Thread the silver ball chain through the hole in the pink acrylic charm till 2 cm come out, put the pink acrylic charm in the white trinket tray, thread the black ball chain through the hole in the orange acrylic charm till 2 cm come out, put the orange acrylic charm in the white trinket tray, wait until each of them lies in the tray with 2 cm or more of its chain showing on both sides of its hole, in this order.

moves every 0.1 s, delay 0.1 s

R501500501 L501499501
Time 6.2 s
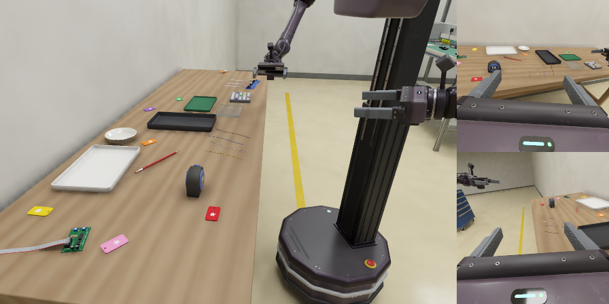C527 R541571555482507402402504519110e590498651 L576555421414516548548495588110e638470399

B501502498
B505507494
B510515487
B515522481
B520529475
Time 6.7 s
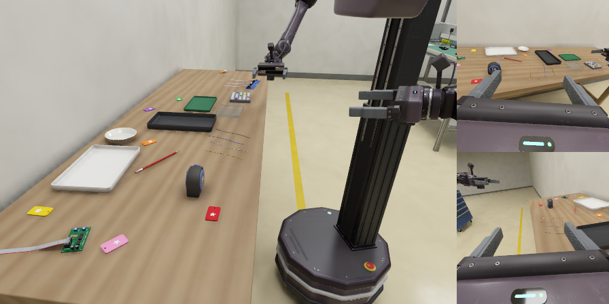C527 R540572554479507402402504521110e591498648 L572554419415516550550495586110e634470395

R499499496 B525535469
B529540464
B532545460
B535549456
B537552453
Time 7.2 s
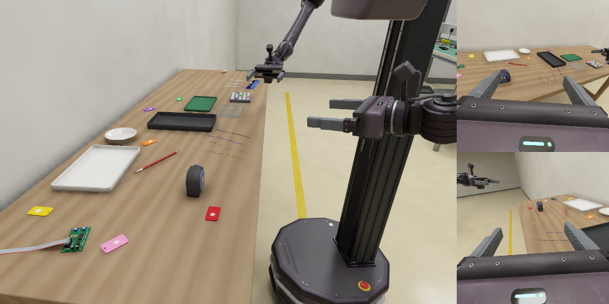C527 R532571541466507406406504534110e595498630 L546555403422516561561495579110e607470374

B539554451
B540555450
B541556450
B541556450
B539554451
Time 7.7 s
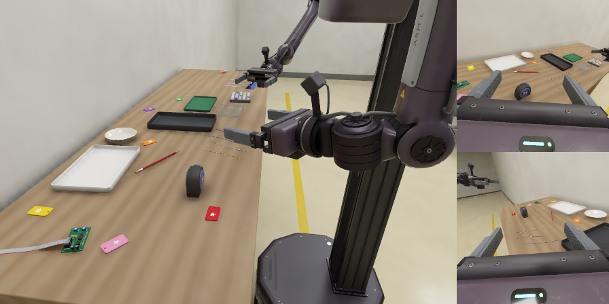C527 R519571526449507414414504551110e598498602 L506555387435516575575495566110e562470348

B537551453
B535549456
B532545460
B529540464
B525535469
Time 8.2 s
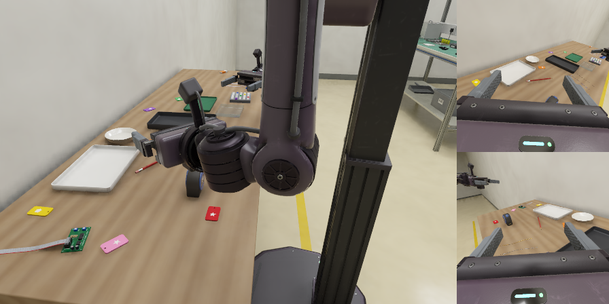C527 R504571515435507424424504565110e595498576 L468555380449516585585495552110e515470332

B520529474
B515522480
B511515486
B505508493
hold
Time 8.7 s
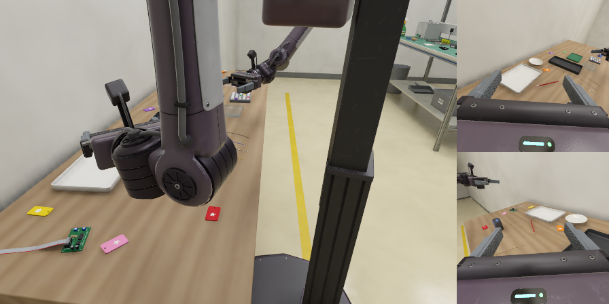C527 R497571511430507429429504571110e592498563 L450555380456516588589495545110e490470327

hold
hold
hold
hold
hold
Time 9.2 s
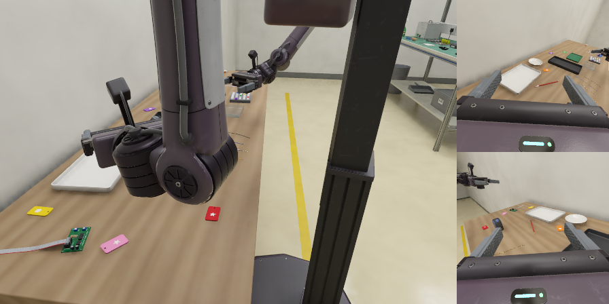C527 R498571511430507429429504571110e592498562 L451555380456516588589495545110e490470327

hold
hold
hold
L501499501
L499501501500499499500
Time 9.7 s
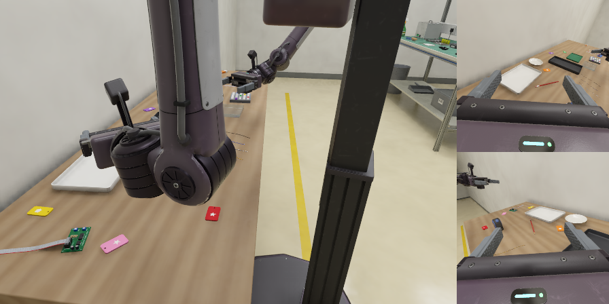C527 R497571511430507429429504571110e592498562 L451555380456516588589495545110e489470327

L496504503501498496500
L493506505502497493500
L490509506502496490500
L488512508502495487500
L486514511502493484500
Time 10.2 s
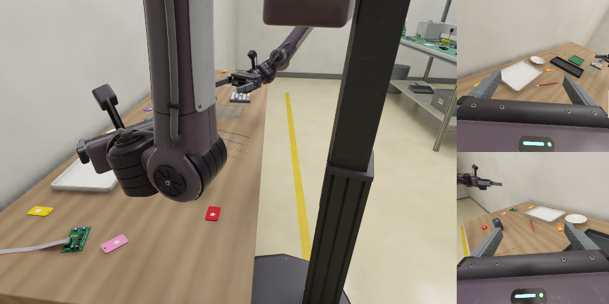C527 R497571511430507429429504571110e592498562 L446560383453520586584480551110e490471327

L484516513503492482500
L484518515503492480500
L484520517503491478500
L485520519502491476500
L488520521502491475500
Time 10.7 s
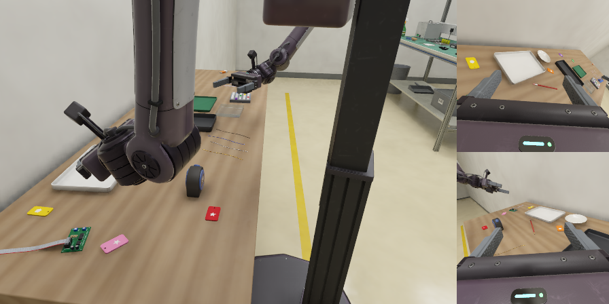C527 R497571511430507429429504571110e592498562 L436570392451535580560447560110e489473327

L490519522501490474500
L493518523500490473500
L496516523498491473500
L499514522497491474500
L502511520495491475500
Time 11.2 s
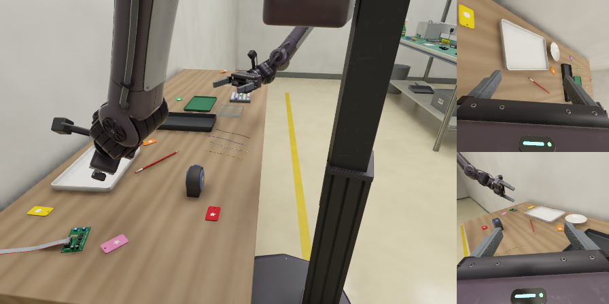C527 R497571511430507429429504571110e592498562 L432579403459555572520428567110e489474327

L506508517493492476500
L508504512492492478500e496502502
L511503504489490480500e494500502
L515504491485488481500e495497501
L519504476481486483500e499494500
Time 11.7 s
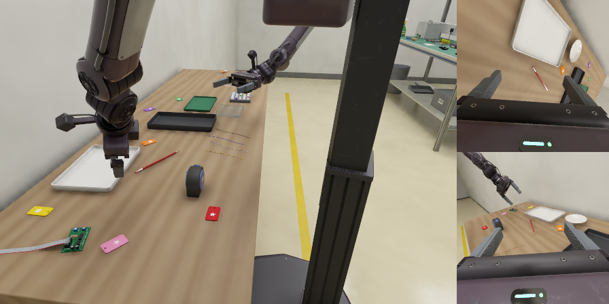C527 R497572511430507429429504571110e592498562 L437584408477582552474443578110e487474328

L519501467479485486500
L518498463479485490500
L515494462480486494500
L512491463481487496500
L509488465483489498500e502497499
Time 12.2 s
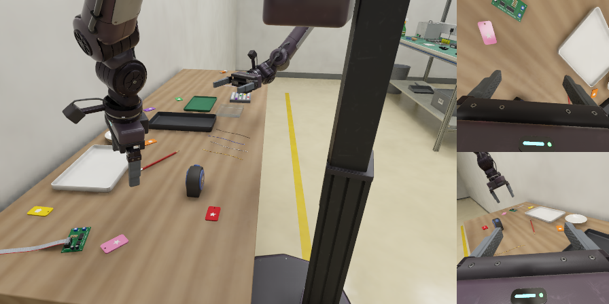C527 R497571511430507429429504571110e592498562 L445582391483597516446478581110e488471327

Re500501500 L507486468485490501500e504501498
L505485472486492502500e504501498
L503484472486492503500e503501499
L502486478489494503500e502500499
L501489484492496503500e501501500
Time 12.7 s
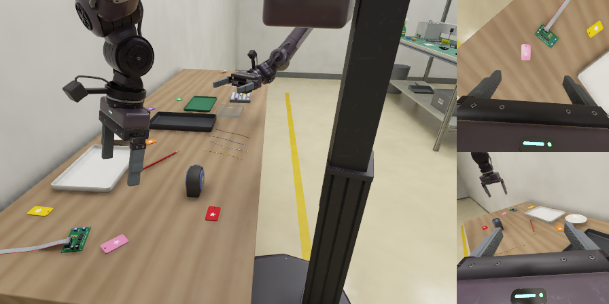C527 R497571511430507429429504571110e592498562 L448575375481597487434497575110e490469326

L500492489495497502500
L501495493497498501500
hold
L501499499
hold
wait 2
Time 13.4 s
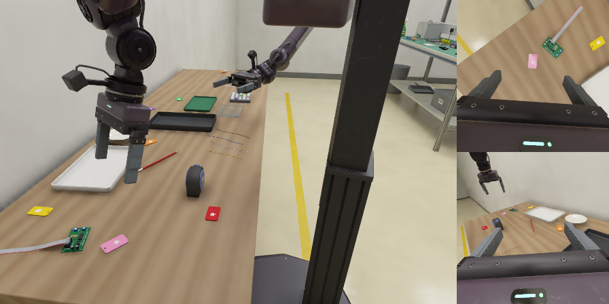C527 R497571511430507429429504571110e592498562 L447572371479596480431500572110e491469326

hold
hold
L502499500
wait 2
R501499499500500499494
R501499495501501494500
R502499491502503488482
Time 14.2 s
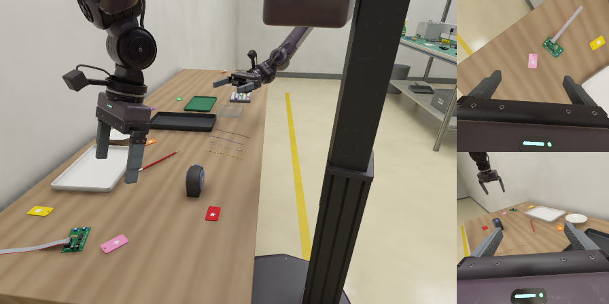C527 R497571511430509430430505571110e592498562 L448572371479596480431500572110e491469326

R503500486503505482500
R503500481504507476471
R503499480505509474500
R504500480506511475488
R504500480506513476500
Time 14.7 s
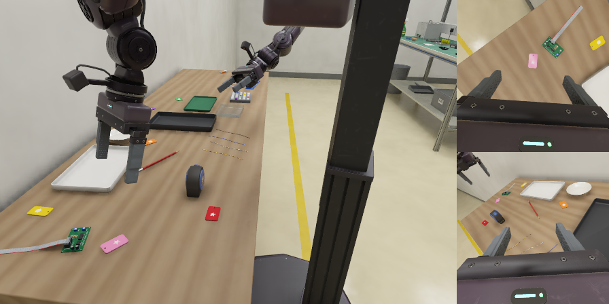C527 R498572501432545443449527582068e592485567 L448572371479596480431500572110e491469326

R504500481506514476488
R504500481506516477500
R504501481507517479488
R505501482508518480500
R505501482508519481488
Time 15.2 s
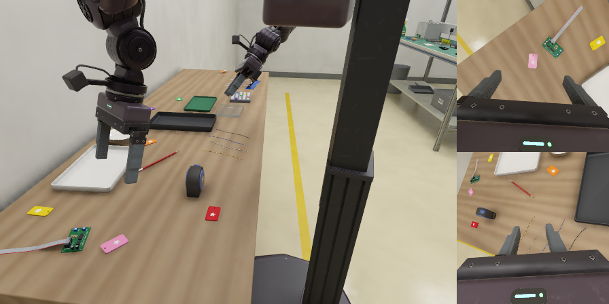C527 R500572491442574466484531594044e592490565 L448572371479596480431500572110e491469326

R506500482509520482500
R506500483510519484500
R504500490507512491500e485541473
Re486512495
R502502501501501499488e490503502
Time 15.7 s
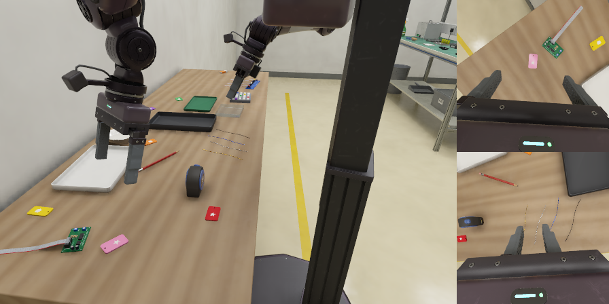C527 R501571483457590492519517597032e587518551 L448572370479596480431500572110e491469326

R503501496503506496500e499525476
R504501490506513493500e503543446
R506501486508516491494
R506500486508514492500
R505500490507511494500
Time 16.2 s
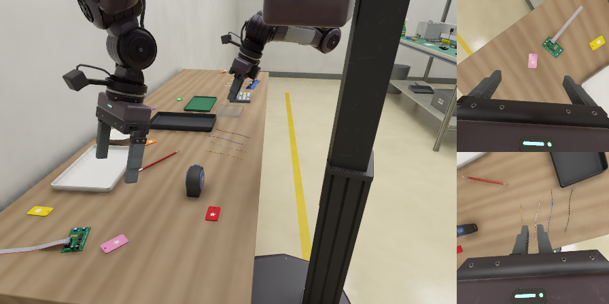C527 R503572479466594508538506592014e585531535 L448572371479596480431500572110e491469326

R502500497
hold
hold
hold
hold
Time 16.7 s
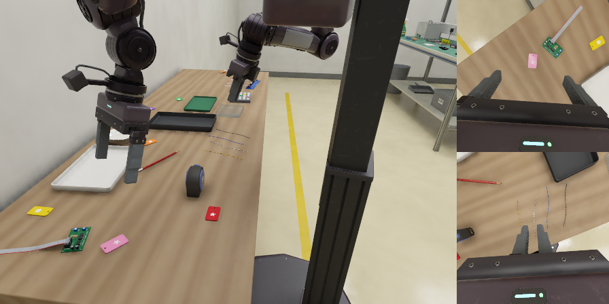C527 R503572477471595514545500590014e582536528 L448572371479596480431500572110e490469326

hold
R502499499
hold
hold
hold
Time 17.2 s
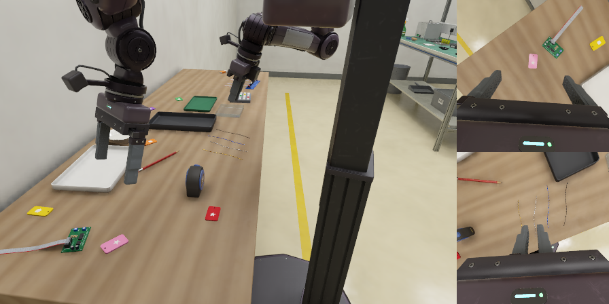C527 R503572477471595514544500590014e581536528 L448572371479596480431500572110e491469326

R502502501 L502501501
R502508501e499509500 L501508500e500510500
R501516500e500519498 L501515500e500519500
R501522500e499523498 L501521501e499523500
R501525501e497520503 L502525501e497523501
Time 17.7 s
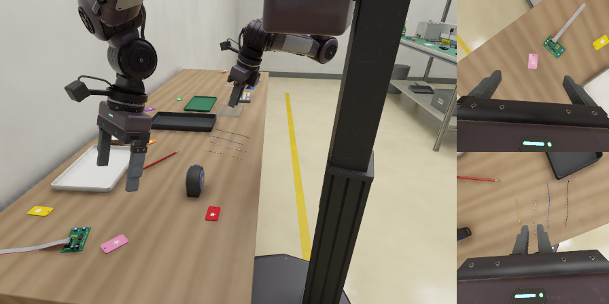C527 R503578477471595514544500590014e581542528 L448579371479596480431500572110e491476326

R501525501e497520503 L501524501e497522501
R501521500e499521500 L501520501e499521500
R502520500e500521499 L502520500e500521500
R502519500e500521498 L501519500e500521500
R502519500e500521498 L501518500e500521500
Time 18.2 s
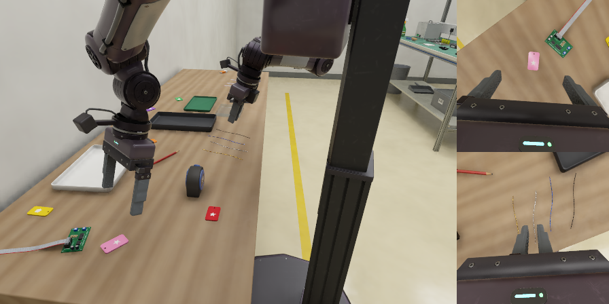C527 R503590477471595515544500590014e580551530 L448590371479596480431500572110e490485326

R501519500e500521498 L501518500e500521500
R501520501e500521499 L501519500e499520500
R501517501e501522496 L502516501e500520500
R502510500e502519494 L502510501e501516499
R502503500
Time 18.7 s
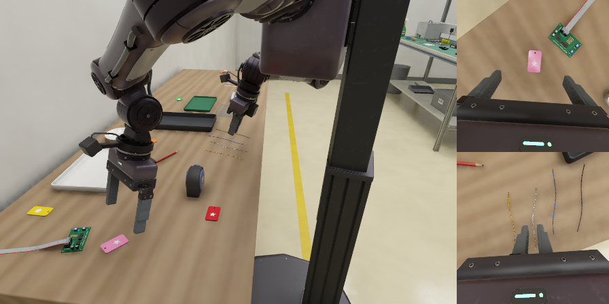C527 R503600477471595514544500590014e581562529 L448600371479596480431500572110e490496326

hold
R501500501
hold
hold
R498506501499501497500 L499506498499500500460
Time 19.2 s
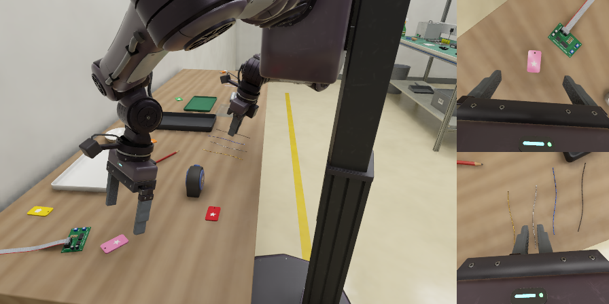C527 R503600477471595514544500590014e582564528 L448600371479596480431500572110e491498326

R496513502497501494500 L497512497499500501460
R494520503496502492500 L495519496500500501460
R492524504495502491500 L493522494
R494522504496501492500 L495520496500499500460
R497517503497501495500 L497516498500499500460
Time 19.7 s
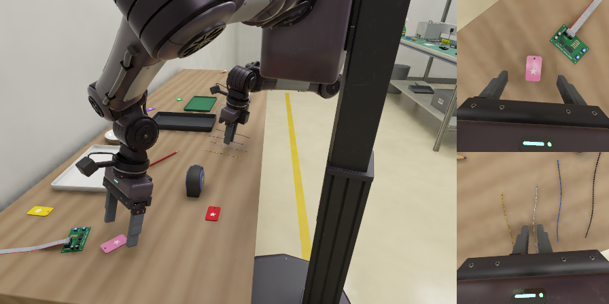C527 R500610478484598509547500588014e586567515 L445610368478595479431500572080e488500327

R499511502498501498500 L500510500500500500472
R500507501 L501505501
hold
hold
L502502500500500500483
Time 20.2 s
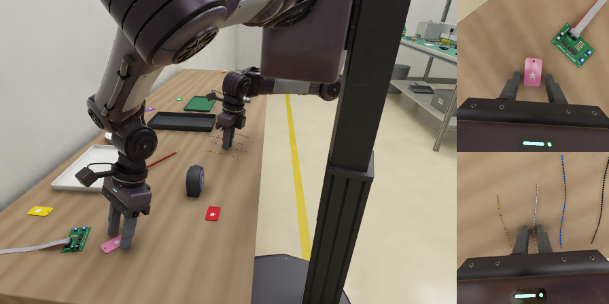C527 R499614478487599506548500588014e586568510 L444613368478595479430500572045e486501328

hold
hold
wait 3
R501501501
R501500501500500500497
R501500501500500500496
